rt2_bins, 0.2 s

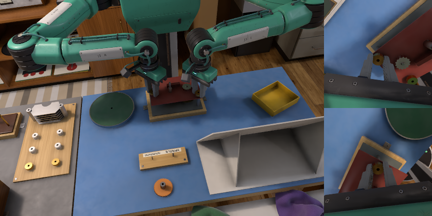R 467 -80 99, 0 -1 -100, -75 -66 1, 22. L 502 83 101, 0 1 -100, -76 -65 -1, 22. Base. Camera 1145 -76 784, -65 2 -76, 11 99 -7

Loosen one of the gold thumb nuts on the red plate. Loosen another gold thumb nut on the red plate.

0 128 128 128 128 128 219 255 128 128 128 127 128 219 255 128 128 128
